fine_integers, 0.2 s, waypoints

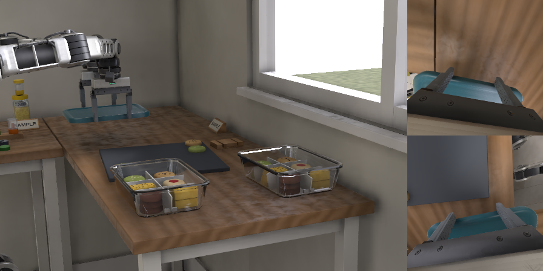R 519 75 892, 0 -1 -100, -99 14 0, 93. L 549 287 892, 0 1 -100, 99 -14 0, 93. Base. Camera -148 -1751 1268, 46 86 -22, 88 -48 -3
51873,7482,89234,20504,-23674,99,9309,54943,28729,89237,-23654,-20523,-117,9302,0,0,0

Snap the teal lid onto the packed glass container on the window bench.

51848,7897,89372,20498,-23825,-32,9294,54880,28252,89325,-23762,-20521,24,9308,-744,0,4
